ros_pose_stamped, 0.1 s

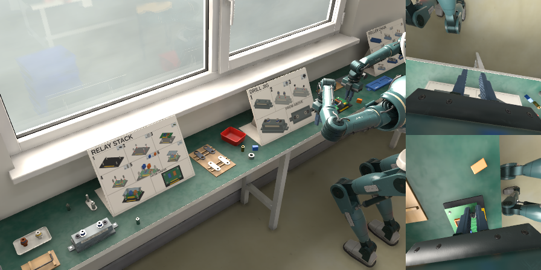R 414 -107 47, 0 0 -100, -100 -3 0, 12. L 302 321 131, -1 0 -100, 6 100 0, 28. Base. Camera -556 1715 1229, 63 -48 -61, -61 -79 0
right_pose: {position: {x: 0.4136, y: -0.1070, z: 0.0470}, orientation: {x: -0.717, y: 0.697, z: -0.002, w: 0.002}}
right_gripper: {position: 0.0122}
left_pose: {position: {x: 0.3019, y: 0.3207, z: 0.1310}, orientation: {x: -0.032, y: -0.999, z: -0.002, w: 0.003}}
left_gripper: {position: 0.0277}
base: {forward: 0.0000, left: 0.0000, turn_left: 0.000}

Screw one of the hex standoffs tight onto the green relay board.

right_pose: {position: {x: 0.4134, y: -0.1074, z: 0.0490}, orientation: {x: -0.705, y: 0.709, z: -0.003, w: 0.002}}
right_gripper: {position: 0.0000}
left_pose: {position: {x: 0.3015, y: 0.3204, z: 0.1311}, orientation: {x: -0.032, y: -0.999, z: -0.002, w: 0.002}}
base: {forward: -0.0001, left: 0.0002, turn_left: 0.000}
